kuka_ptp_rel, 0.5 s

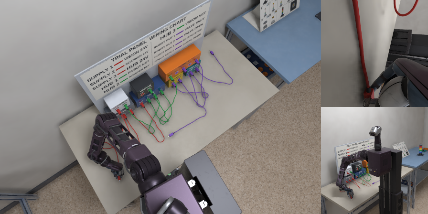R joints 30 71 -88 85 -42 64 -23, 222 -265 12, 25 70 -67, -94 34 0, 4, tips 12 26 104, 13 50 106, 6 36 62, -8 34 55, -18 32 50. Torso joints 801. Base. Camera 62 -43 1322, -17 -34 -92, -88 47 -1

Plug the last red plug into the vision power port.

GRIP(0.0)
SET_thumb({thumb_x 1.0, thumb_y 11.0, thumb_z -3.7})
SET_index({index_x 2.2, index_y -10.3, index_z -3.3})
SET_middle({middle_x 0.1, middle_y 0.3, middle_z -4.9})
SET_ring({ring_x 0.1, ring_y -0.1, ring_z -3.6})
SET_little({little_x 0.4, little_y 0.0, little_z -3.8})
